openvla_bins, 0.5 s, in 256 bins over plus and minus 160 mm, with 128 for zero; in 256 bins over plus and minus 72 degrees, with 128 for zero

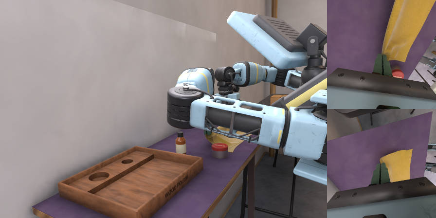R 294 50 1132, 10 98 15, 83 1 -56, 2. L 173 88 958, 10 98 14, 82 0 -57, 2. Base. Camera 327, -6 -98 -18

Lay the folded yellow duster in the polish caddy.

133 38 105 129 128 130 8 133 39 104 130 128 130 8 128 128 128
